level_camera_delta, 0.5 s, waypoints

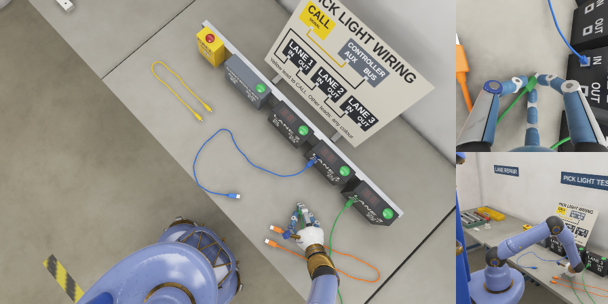R 237 1124 -10, -11 67 74, 81 -37 45, 19, tips 0 -17 146, 16 9 147, -15 10 147. Base. Camera 1143, -1 98 17, 100 1 0

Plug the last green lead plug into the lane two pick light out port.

R500501500500500500481t500514493i482490490m519488489 B500500500
